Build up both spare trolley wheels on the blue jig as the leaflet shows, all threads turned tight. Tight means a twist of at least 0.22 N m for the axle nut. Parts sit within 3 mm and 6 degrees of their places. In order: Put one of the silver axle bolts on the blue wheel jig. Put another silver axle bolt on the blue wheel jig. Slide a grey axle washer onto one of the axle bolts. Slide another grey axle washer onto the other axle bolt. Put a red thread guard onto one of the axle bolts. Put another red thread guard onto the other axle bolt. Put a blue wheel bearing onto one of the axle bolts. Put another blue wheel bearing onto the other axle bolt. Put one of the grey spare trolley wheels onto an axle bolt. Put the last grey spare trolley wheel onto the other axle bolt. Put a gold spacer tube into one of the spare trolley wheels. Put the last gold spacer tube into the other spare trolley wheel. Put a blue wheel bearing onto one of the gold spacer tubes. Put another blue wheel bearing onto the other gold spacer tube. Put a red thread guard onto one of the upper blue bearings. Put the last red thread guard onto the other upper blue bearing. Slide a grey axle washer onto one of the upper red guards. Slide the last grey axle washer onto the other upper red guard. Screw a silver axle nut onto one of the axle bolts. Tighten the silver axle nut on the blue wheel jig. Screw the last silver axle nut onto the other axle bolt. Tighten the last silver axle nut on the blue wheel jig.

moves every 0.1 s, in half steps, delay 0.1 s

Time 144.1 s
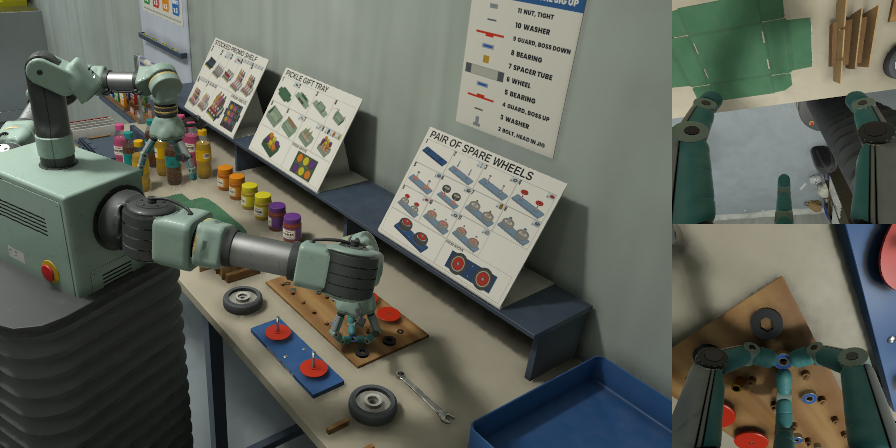C527 R515727548500600500409500542016t500483632i514507633m487508632e507642482 L391668650500600500584500446142t500582647i571459647m429459647e321614650

R494450497
R493440493t500506496i491496494m508495494
R479436477
R462440455
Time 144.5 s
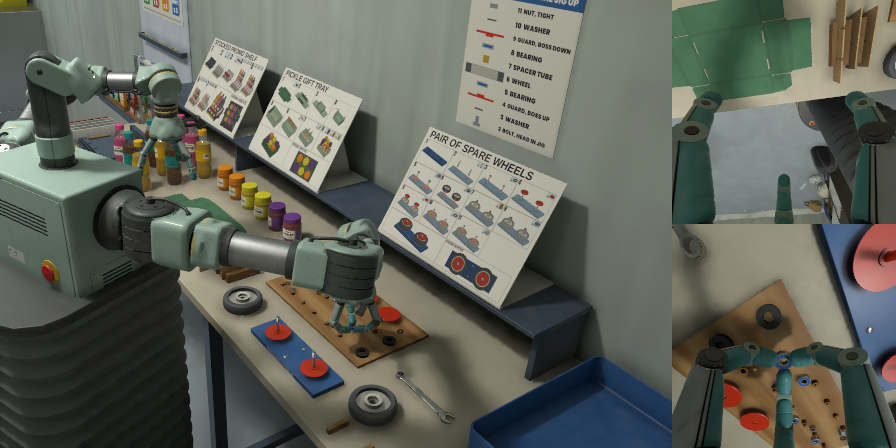C527 R515719547500600500409500542016t500483632i514507633m487508632e506640480 L391668650500600500584500446142t500582647i571459647m429459647e321614650

R444458432
R434480419
R431494414
R432500416
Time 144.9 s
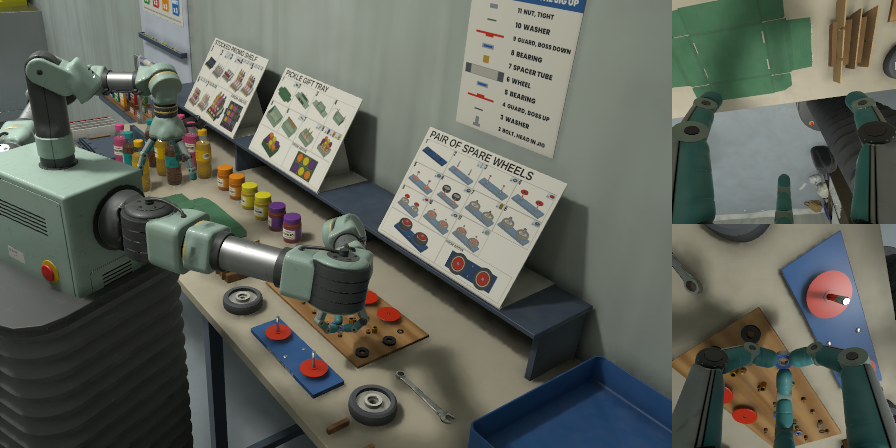C527 R505713535500600500409500542016t500483632i514507633m487508632e502638468 L391667650500600500584500446142t500582647i571459647m429459647e321614650

R441498430
R451498443
R465498459
R475498473
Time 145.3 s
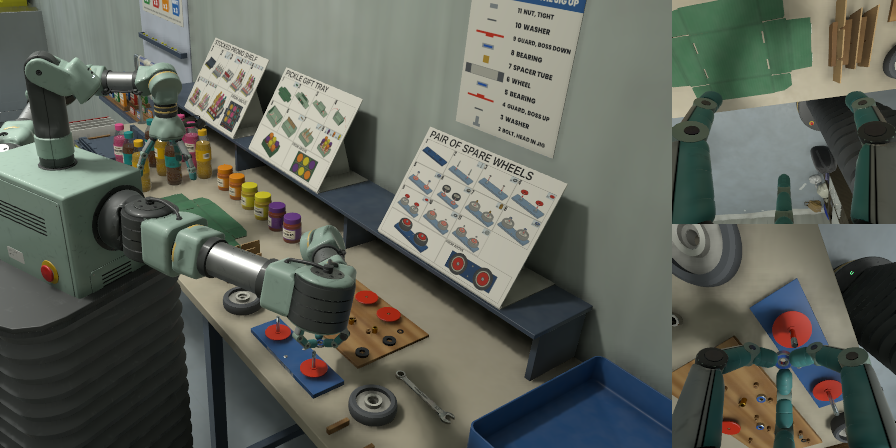C527 R495713522500600500409500542016t500483632i514507633m487508632e495638455 L391668650500600500584500446142t500582647i571459647m429459647e321614650

R488498486i490496493m507494494
hold
hold
hold
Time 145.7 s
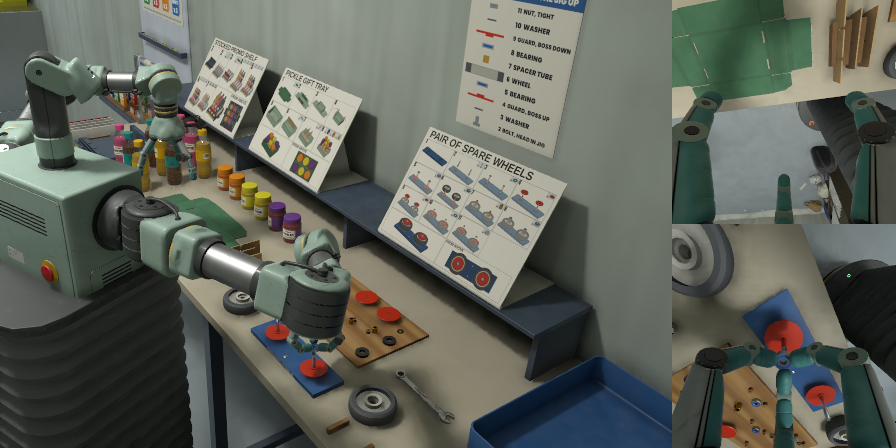C527 R493713520500600500409500542016t500483632i514507633m487508632e493638451 L391668650500600500584500446142t500582647i571459647m429459647e321614650

R496498497
R496502497
R496504497
R496504499
R496504499
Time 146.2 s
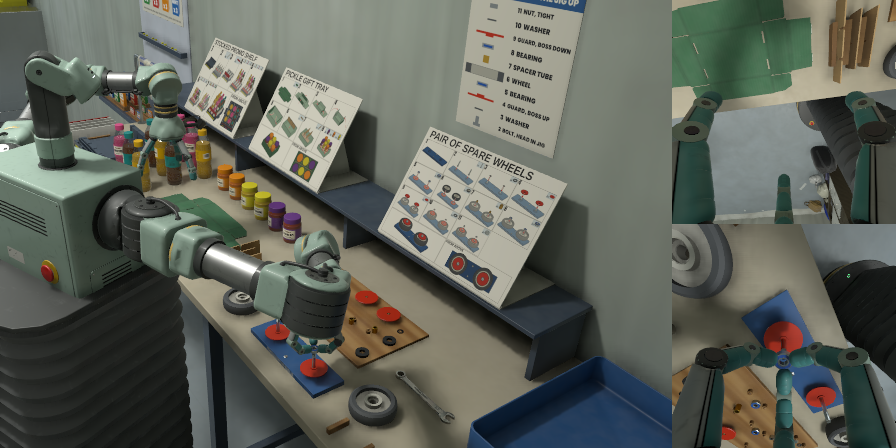C527 R493714520500600500409500542016t500483632i514507633m487508632e493638451 L391668650500600500584500446142t500582647i571459647m429459647e321614650

R496504499
R498506500
R498508500
R498510500
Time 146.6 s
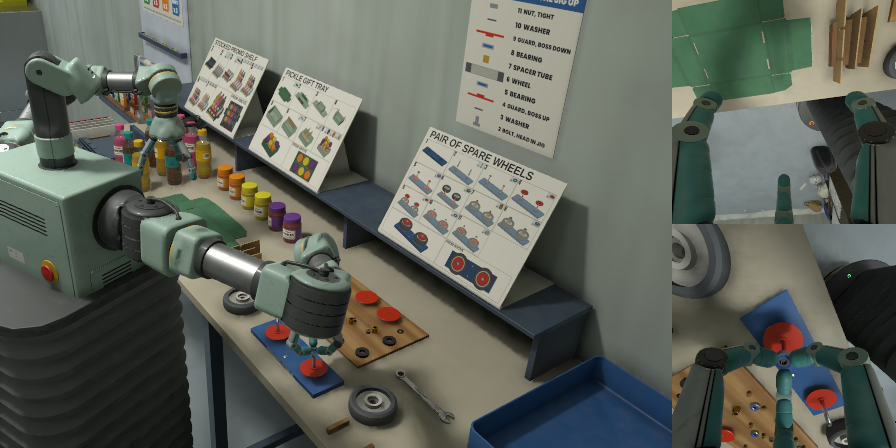C527 R493715520500600500409500542016t500483632i514507633m487508632e493638452 L391668650500600500584500446142t500582647i571459647m429459647e321614650

R496510499
R496508499
R498508500
R498510500
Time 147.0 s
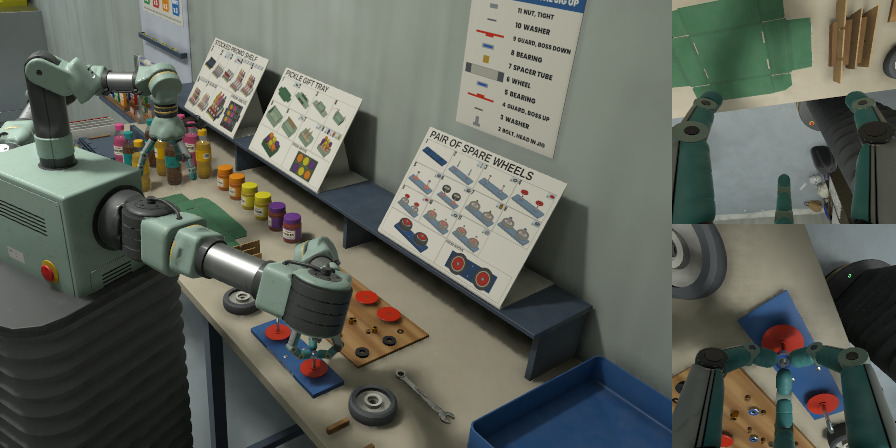C527 R493718520500600500409500542016t500483632i514507633m487508632e494638452 L391668650500600500584500446142t500582647i571459647m429459647e321614650

R498510500
R496510497
R498510498i490497494m507493495
R498510500
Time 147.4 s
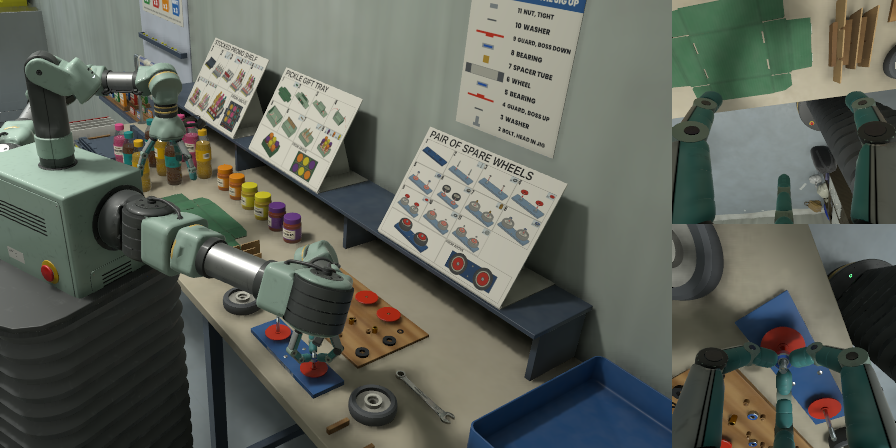C527 R493720520500600500409500542016t500483632i514507633m487508632e494638453 L391668650500600500584500446142t500582647i571459647m429459647e321614650

R498510500
R496510499t500504497i493498496m504495496
R496510499m505495496
R498510500
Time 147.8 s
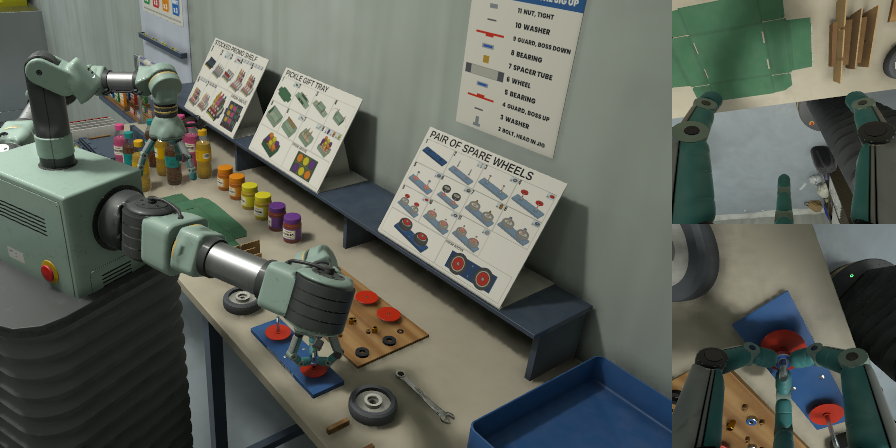C527 R493722520500600500409500542016t500483632i513508633m486507633e495638454 L391668650500600500584500446142t500582647i571459647m429459647e321614650

R498510500
R498508500
R496506499
hold
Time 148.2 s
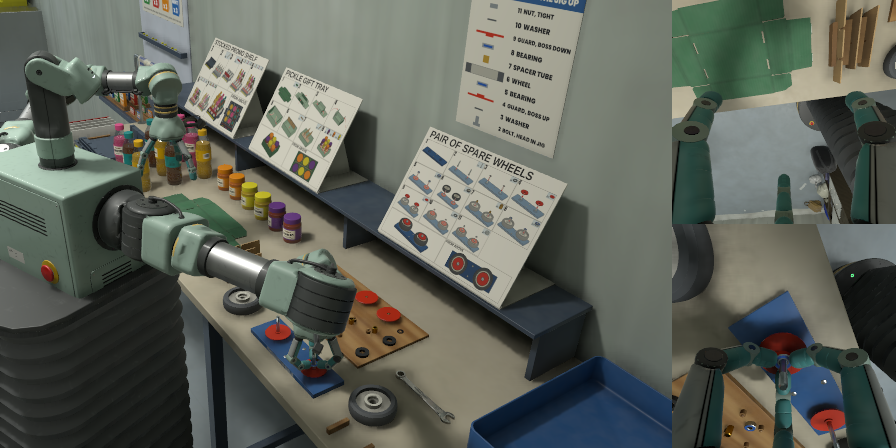C527 R493725520500600500409500542016t500483632i513508632m486507633e495639454 L391668650500600500584500446142t500582647i571459647m429459647e321614650

hold
Rt500505497i493497495m507495495
Ri494497496m506496496
hold
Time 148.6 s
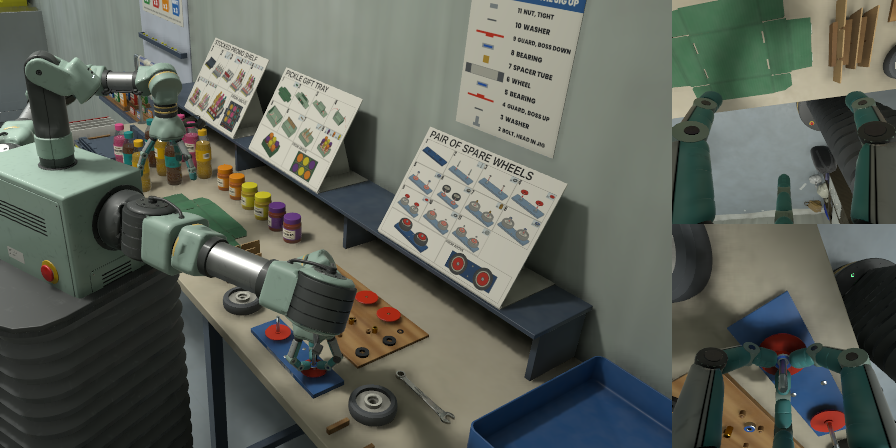C527 R493725520500600500409500542016t500483632i513508632m486507633e495639455 L391668650500600500584500446142t500582647i571459647m429459647e321614650

hold
Rt500502499i497499498m503498498
Rt500499500i499500500m500499500
Rt500498500i501501500m499501500
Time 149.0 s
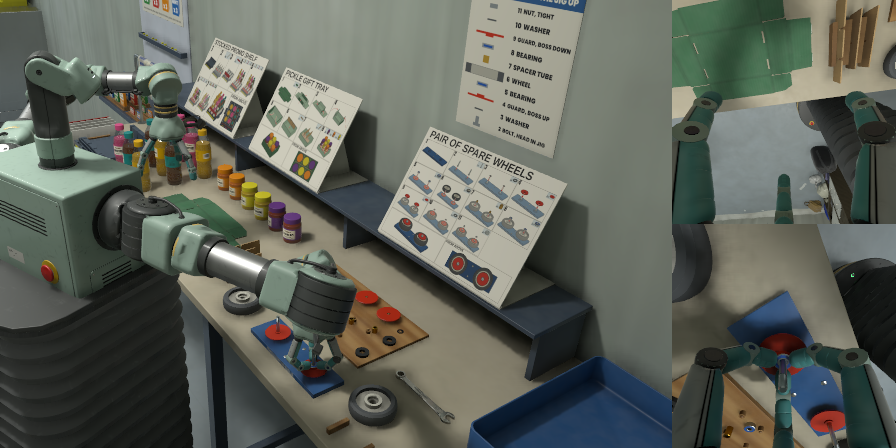C527 R493725520500600500409500542016t500483632i513508632m486507633e495639455 L391668650500600500584500446142t500582647i571459647m429459647e321614650

Rt500497500i503502500m497502500
Rt500496500i504502500m496503500
Ri505502500m496503500
hold
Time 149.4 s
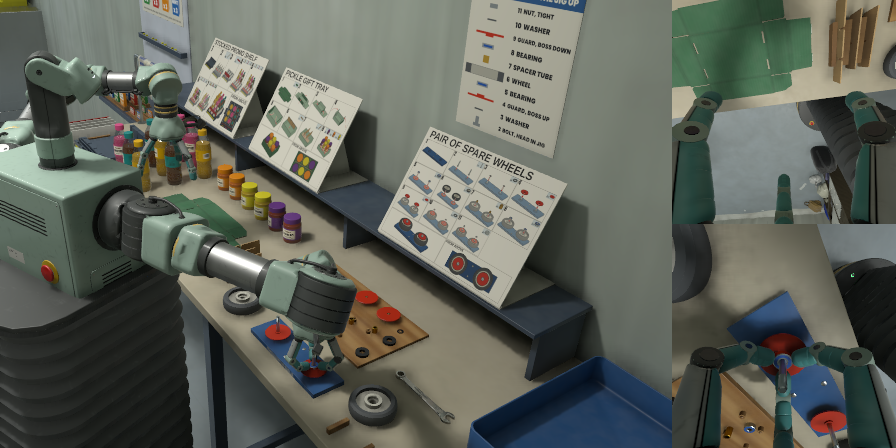C527 R493725520500600500409500542023t500479632i516509632m483509633e495639455 L391668650500600500584500446142t500582647i571459647m429459647e321614650

Ri502501500
R498490500
R498476500
R498464500
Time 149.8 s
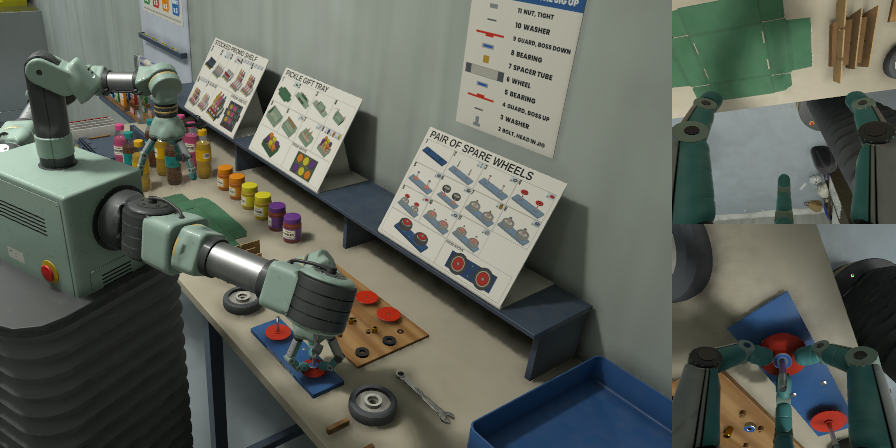C527 R493724520500600500409500542027t500478632i518510632m481510633e495639455 L391668650500600500584500446142t500582647i571459647m429459647e321614650

R498458500
R496456497
R496456497e493504491 Le504500501
R500458512
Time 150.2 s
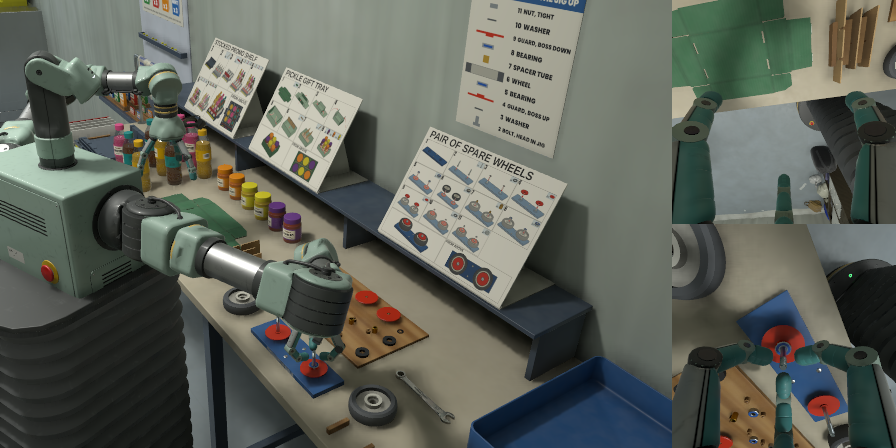C527 R493717520500600500409500542027t500478632i519510632m481510633e494638452 L391668650500600500584500446142t500582647i571459647m429459647e321614650

R507464535
R516474565
R524484592
R530492611
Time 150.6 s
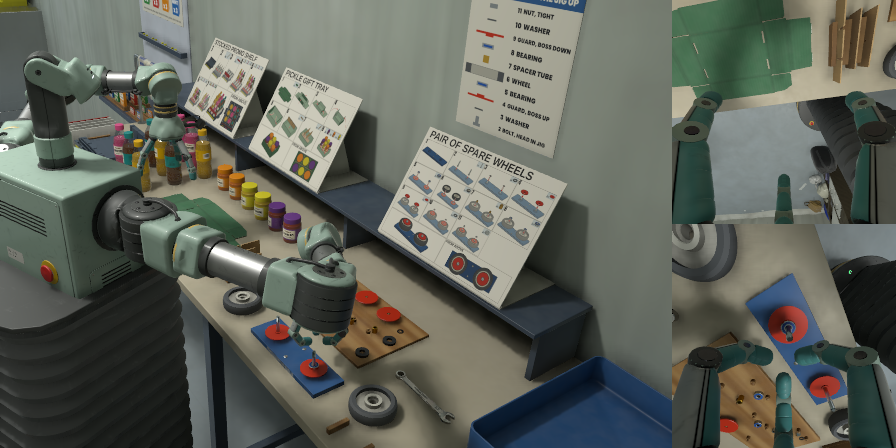C527 R495712527500600500409500542027t500478632i519510632m481510633e496638456 L391667650500600500584500446142t500582647i571459647m429459647e321614650

R531496619
R529504617
R527514615e534498624
R523530598e522508610
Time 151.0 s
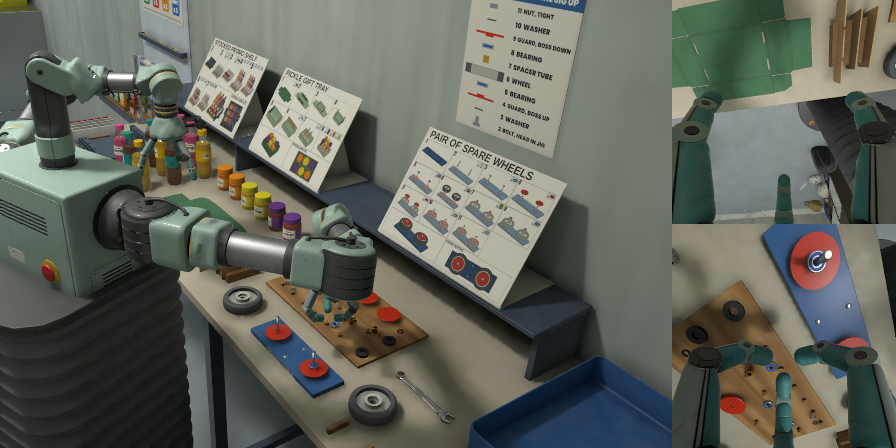C527 R502713551499600500409500542027t500478632i519510632m481510633e507638482 L391668650500600500584500446142t500582647i571459647m429459647e321614650

R518542575e514512591
R512546548e506522559
R507540527e503520539
R502526512e501514520
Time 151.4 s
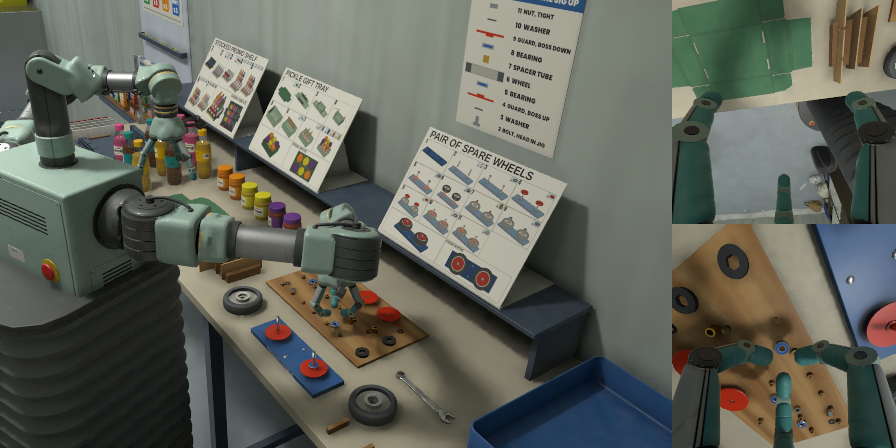C527 R505720562499600499409500542027t500478632i519510632m481510633e509639493 L391668650500600500584500446142t500582647i571459647m429459647e321614650

R499512504
hold
hold
hold
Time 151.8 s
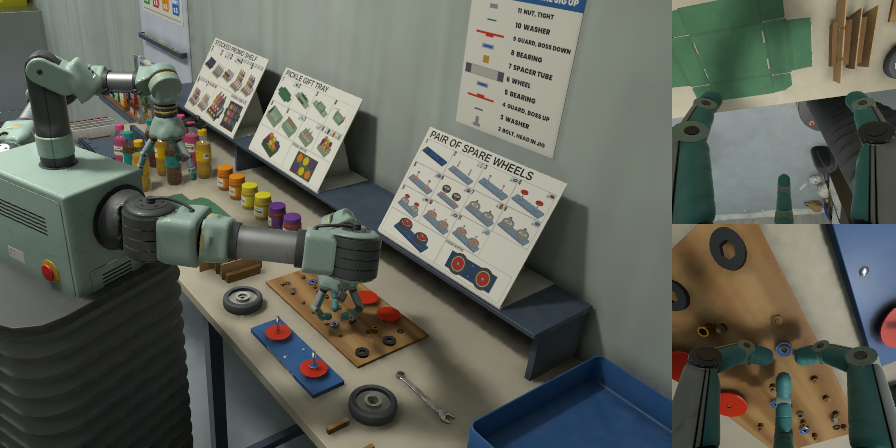C527 R505723563500600500409500542027t500478632i519510632m481510633e509641496 L391668650500600500584500446142t500582647i571459647m429459647e321614650

hold
R498504498
R498512500
R498520500
R498520500
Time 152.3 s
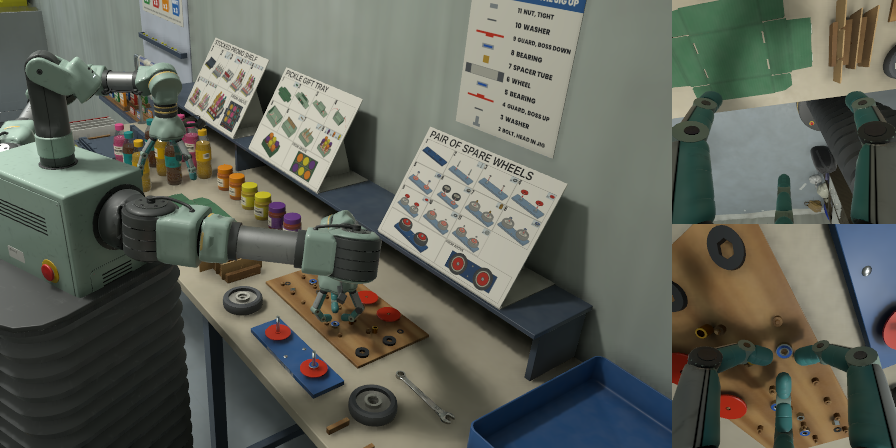C527 R505724563500600500409500542027t500478632i519510632m481510633e509642496 L391668650500600500584500446142t500582647i571459647m429459647e321614650

R496520497
R496518497
R496514499
R498508500
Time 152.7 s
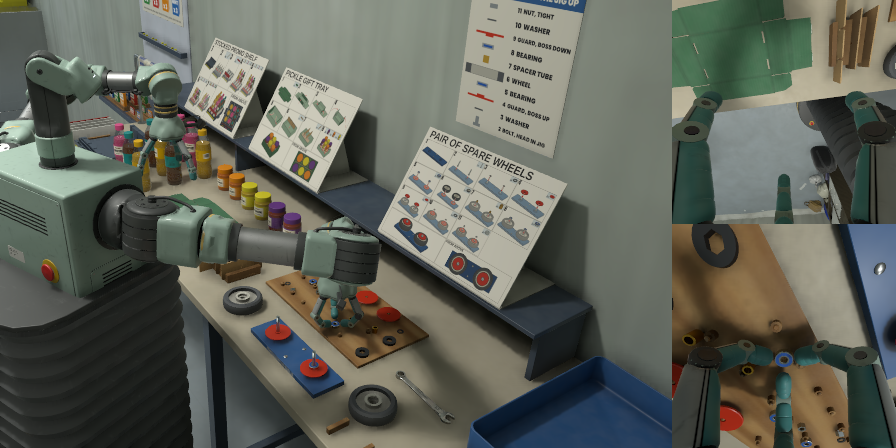C527 R505728563500600500409500542027t500478632i519510632m481510633e509644497 L391668650500600500584500446142t500582647i571459647m429459647e321614650

hold
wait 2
Rt500505500i496498500m504498500
Rm505498500
Rt500505500i496498500m505498500
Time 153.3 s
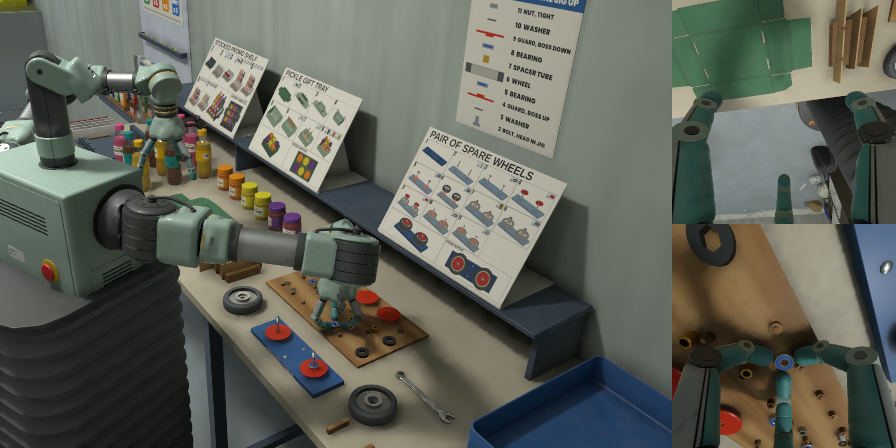C527 R505729563500600500409500542025t500479632i518510632m482510633e509644497 L391668650500600500584500446142t500582647i571459647m429459647e321614650

Rt500504500i496498500m505498500
Ri496498500m505497500
Rt500500499i498499499m502499499
Rt500502498i495497496m505497496
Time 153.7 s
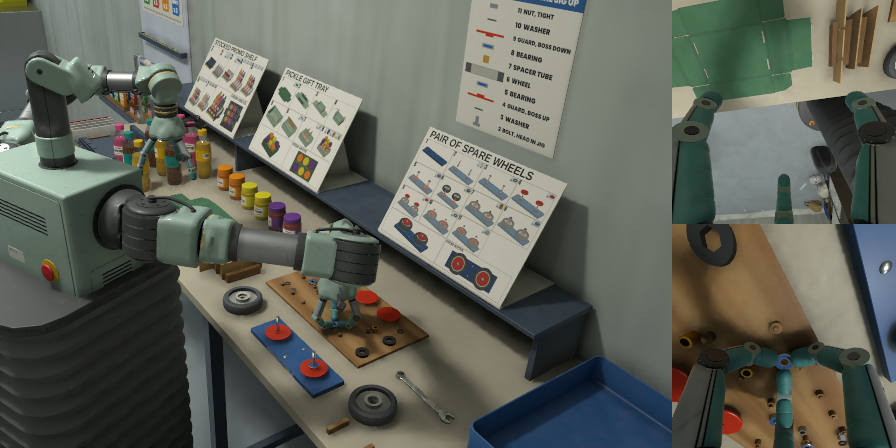C527 R505729563500600500409500542016t500484633i514508633m486508634e509644497 L391668650500600500584500446142t500582647i571459647m429459647e321614650

hold
hold
R498492498t500503498m505497496
R498484498t500504498i494497496
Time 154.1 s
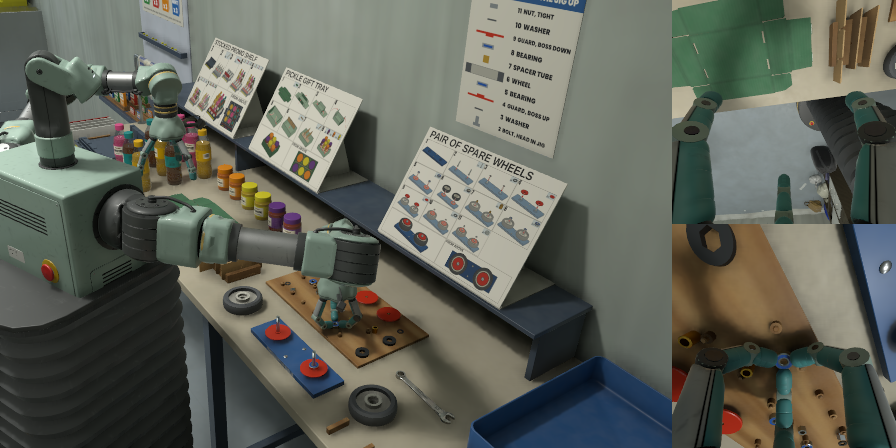C527 R505729563500600500409500542016t500483632i514508633m487508633e509644497 L391668650500600500584500446142t500582647i571459647m429459647e321614650

R498472500t500504497i493496495m506496495
R496460499
R494448499t500506496i492496494m507495495
R490440497
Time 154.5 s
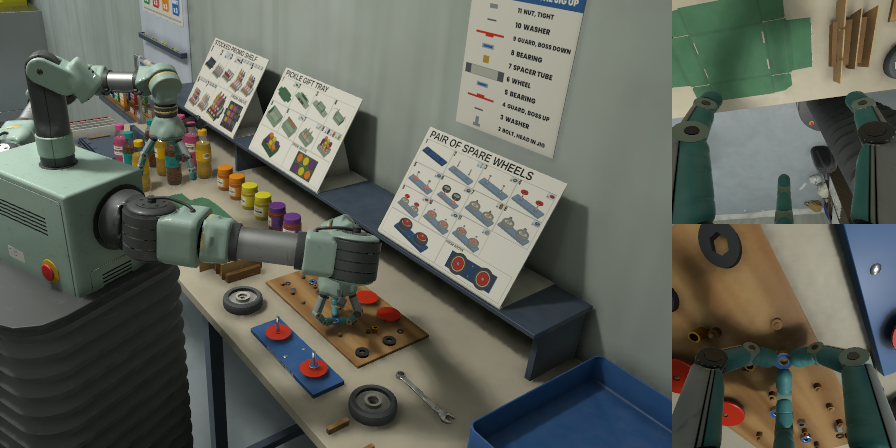C527 R505725563500600500409500542016t500483632i514507633m487507632e509643496 L391668650500600500584500446142t500582647i571459647m429459647e321614650

R469436488
R442440478
R417460469
R402480463
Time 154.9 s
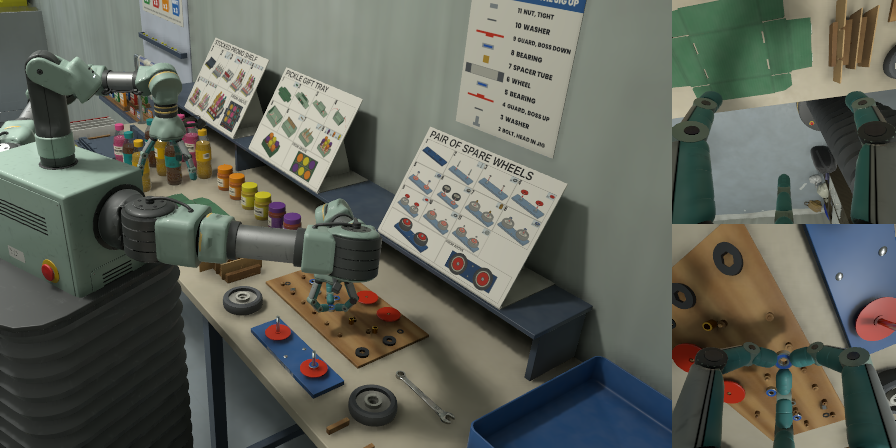C527 R501715561500600500409500542016t500483632i514508632m487507632e509639493 L391668650500600500584500446142t500582647i571459647m429459647e321614650

R396494462
R398498462e501500504
R412500466
R427500472
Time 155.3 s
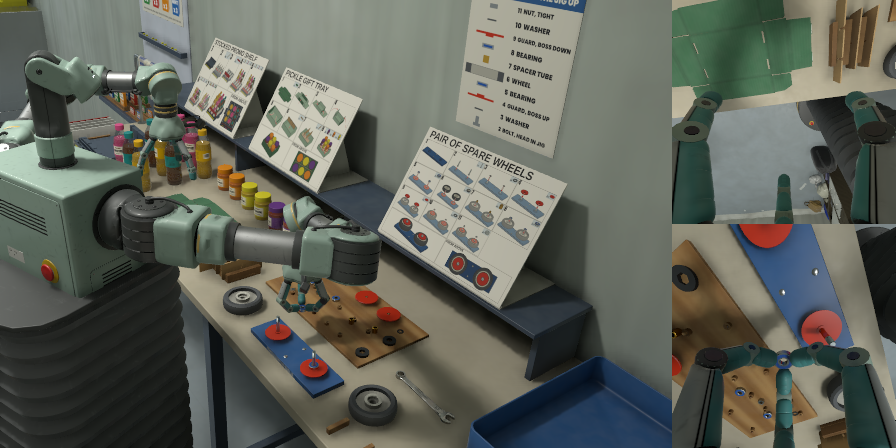C527 R481713554500600500409500542016t500483632i514508632m487507632e508639491 L391668650500600500584500446142t500582647i571459647m429459647e321614650

R448498481
R465498487
R481498493
hold
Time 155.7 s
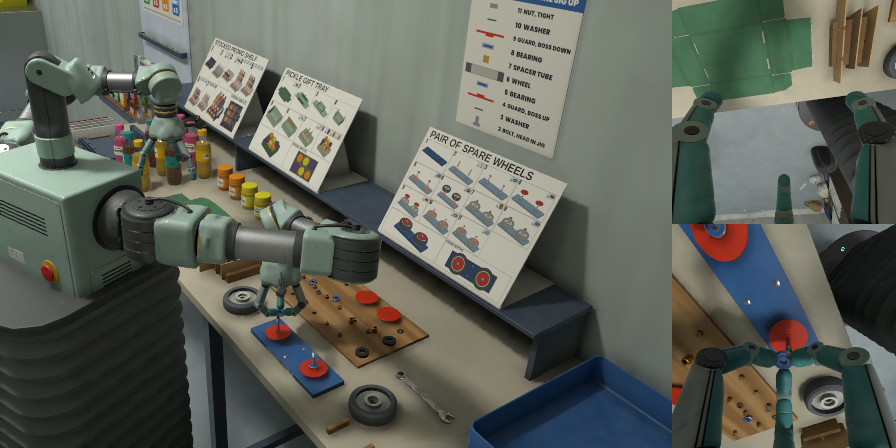C527 R473713551500600500409500542016t500483632i514508632m487507632e508639492 L391668650500600500584500446142t500582647i571459647m429459647e321614650

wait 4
R498498498
hold
hold
R498500498
R498502500
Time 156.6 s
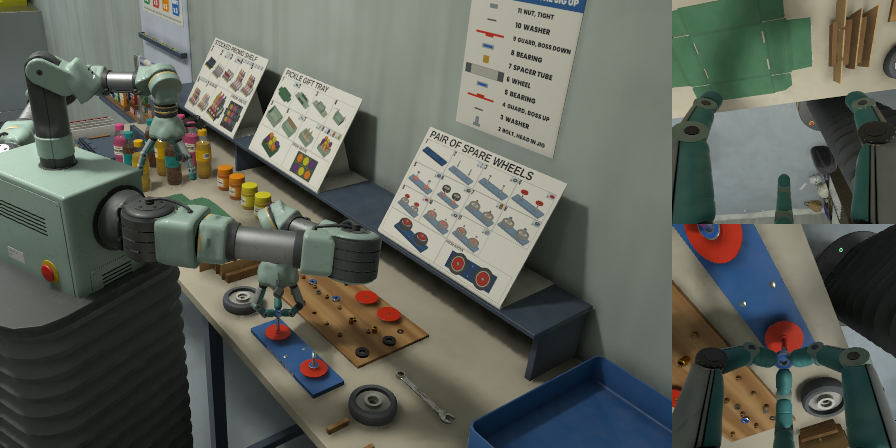C527 R472713550500600500409500542016t500483632i514508632m487507632e508640492 L391668650500600500584500446142t500582647i571459647m429459647e321614650

R496504499
R496504499
R496504497i491495494
R498504498
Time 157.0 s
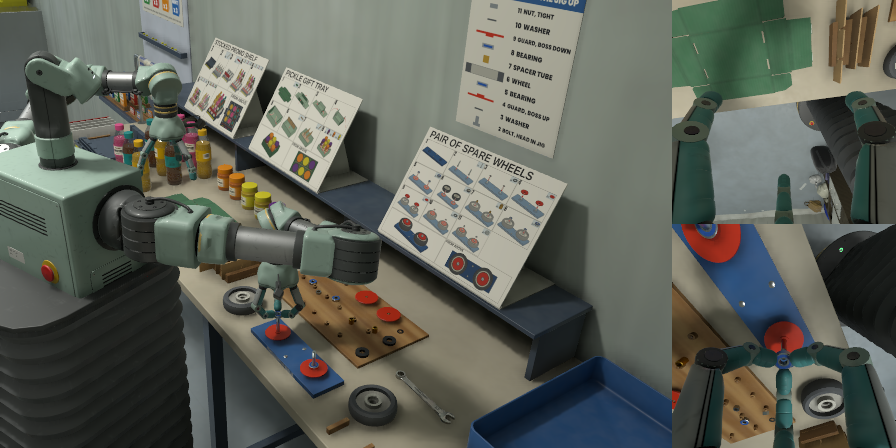C527 R472714550500600500409500542016t500483632i514508632m487507632e508640493 L391668650500600500584500446142t500582647i571459647m429459647e321614650

R498506500
R498508500t500504497i494497496m503496498
R498510500
R498510498
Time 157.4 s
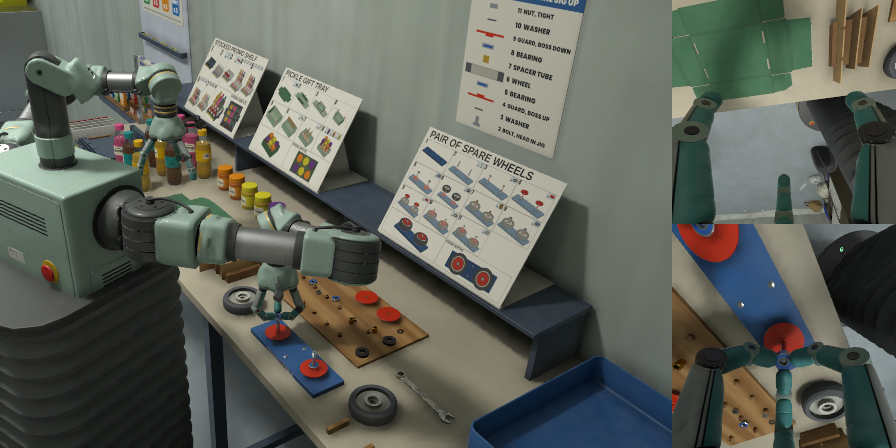C527 R472716550500600500409500542016t500483632i514508632m487507633e508641493 L391668650500600500584500446142t500582647i571459647m429459647e321614650

R498510500i495496496m504496497
R498510500
R498510500
R498510498
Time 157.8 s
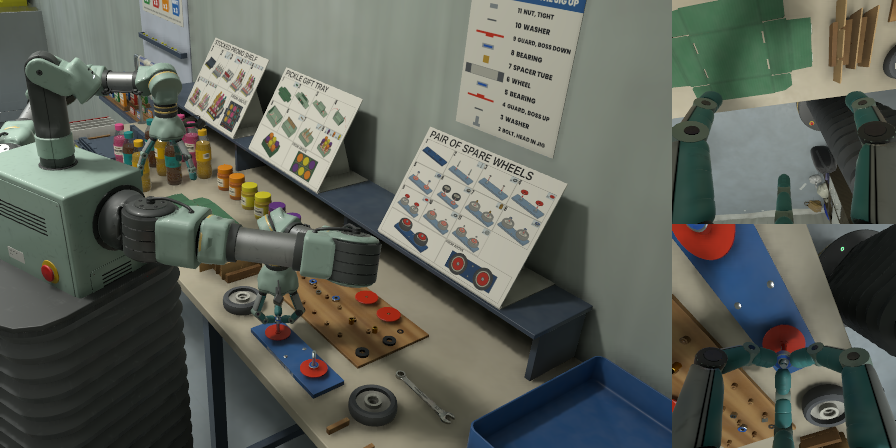C527 R472718551500600500409500542016t500483632i514508632m486507633e508642493 L391668650500600500584500446142t500582647i571459647m429459647e321614650

R498510498
R498510498
R498510500
R498512500
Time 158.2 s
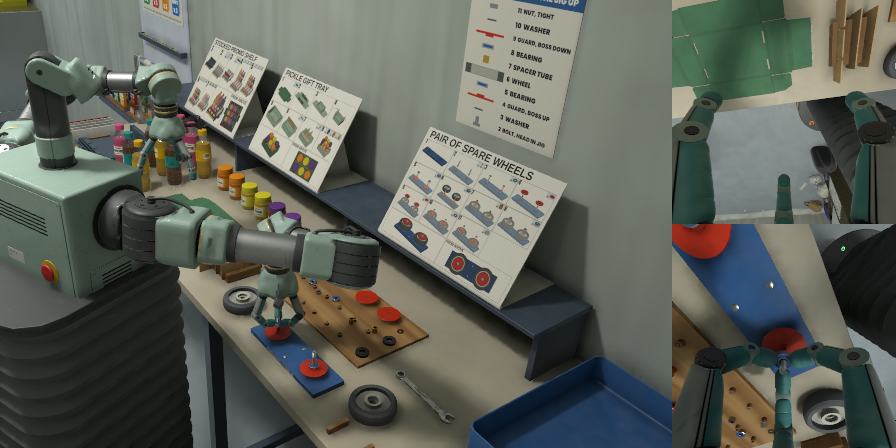C527 R472720550500600500409500542016t500483632i514508632m486507633e508643493 L391668650500600500584500446142t500582647i571459647m429459647e321614650

R498512500
R498510498
R498510498
R498510498
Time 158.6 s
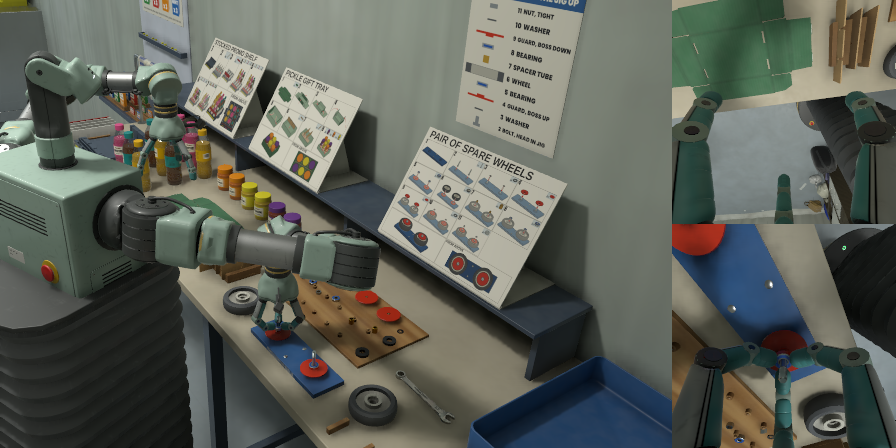C527 R472723550500600500409500542016t500483632i514508632m486507633e508644494 L391668650500600500584500446142t500582647i571459647m429459647e321614650

R496510499
R498506500
hold
R498500498t500505497i495495497m505497497
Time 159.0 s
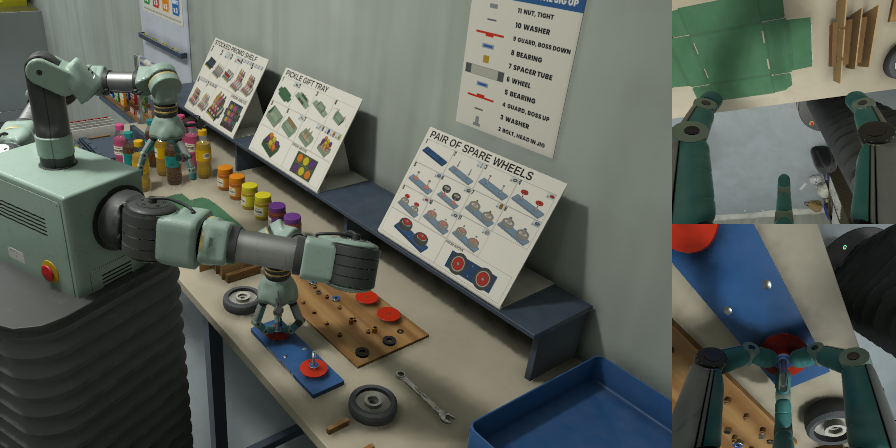C527 R472725550500600500409500542016t500483632i514508632m486506633e508645494 L391668650500600500584500446142t500582647i571459647m429459647e321614650

Rt500506497i494495496m506497496
Rt500506496i493494495m507496495
Rt500507496
hold
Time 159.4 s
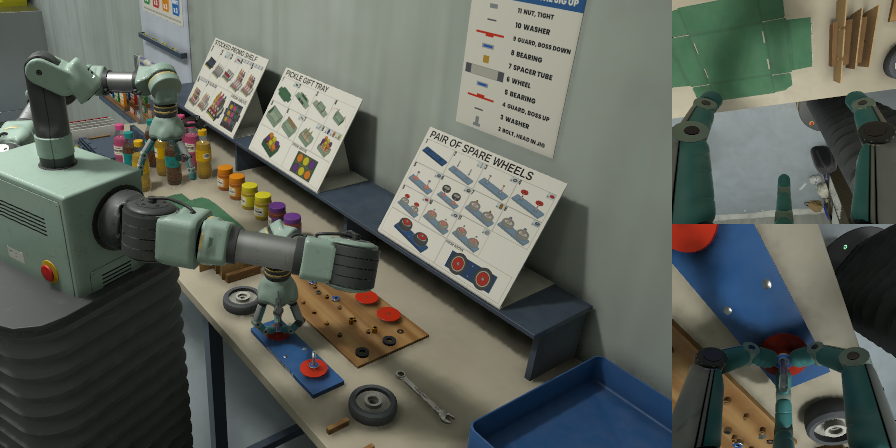C527 R472725551500600500409500542016t500483632i514507632m487507632e508645494 L391668650500600500584500446142t500582647i571459647m429459647e321614650

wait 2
Rt500504497i495496496m504497497
Rt500501499i499499499m501499499
Rt500499500i501501500m499501500
Rt500497500i502501500m498501500
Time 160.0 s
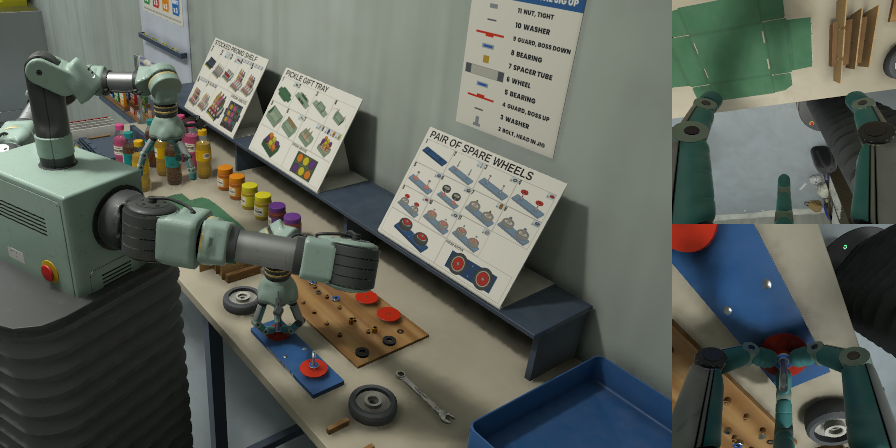C527 R472725551500600500409500542016t500483632i515507632m487507632e508645494 L391668650500600500584500446142t500582647i571459647m429459647e321614650

Rt500496500i503502500m497502500
Rt500498500
Rm497502500
hold
R498492500t500500501i500501501
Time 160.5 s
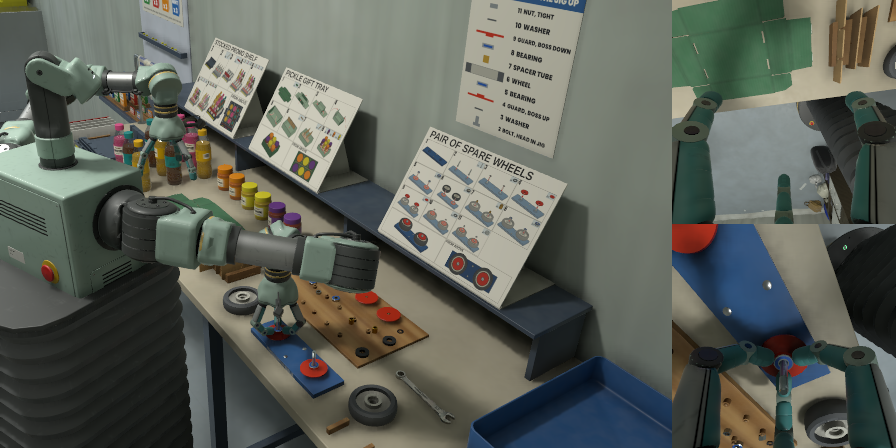C527 R472725550500600500409500542023t500480632i518509632m483509632e508646494 L391668650500600500584500446142t500582647i571459647m429459647e321614650

R498480500m499501501
R498464500
R498446500
R498432498
